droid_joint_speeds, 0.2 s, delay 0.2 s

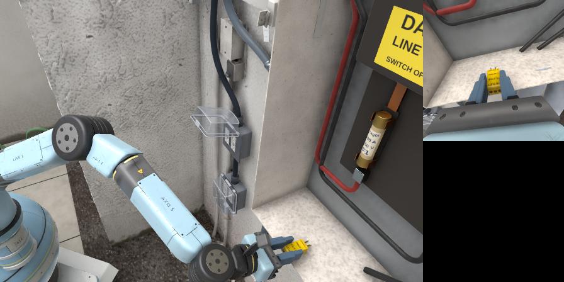R joints -17 58 -44 67 -59 -64 -105, 1145 76 1050, 72 63 -27, 66 -75 0, 29. Camera 1093 -384 1748, -24 72 -65, 95 32 0

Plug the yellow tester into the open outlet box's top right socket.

[0.00, -0.05, -0.02, -0.01, -0.05, 0.00, 0.05, 0.99]
